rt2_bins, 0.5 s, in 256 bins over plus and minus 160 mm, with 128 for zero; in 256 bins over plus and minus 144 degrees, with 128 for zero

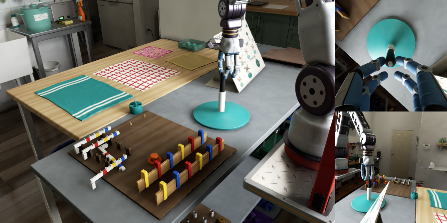R 646 -217 1053, 0 0 -100, 80 -60 -1, 18, tips 18 -18 147, 18 16 147, -18 14 146, -18 -15 147. Base. Camera 77 735 1499, 60 -63 -49, -74 -67 -4

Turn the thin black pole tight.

0 123 136 128 128 128 93 255 128 158 112 128 93 102 128 93 104 128 162 103 128 128 128
